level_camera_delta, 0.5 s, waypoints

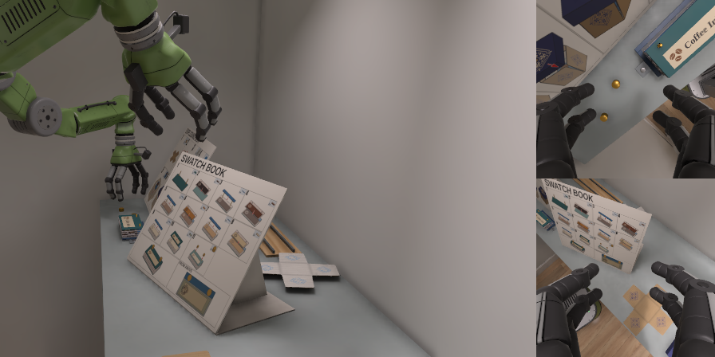R -125 96 778, 28 79 54, 89 0 -46, 63, tips 18 -40 147, 18 40 147, -18 40 147, -18 -40 147. L -408 414 1514, 7 100 -4, -45 -1 -89, 84, tips 18 54 147, 18 -46 146, -18 -47 147, -18 45 145. Base. Camera 496, 1 22 97, 100 -6 0

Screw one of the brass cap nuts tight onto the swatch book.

R500500500500500500501t500500500i500501500m500500500r500501500 L496558518504471508462t500483489i500523484m500523484r500478485 B500500500
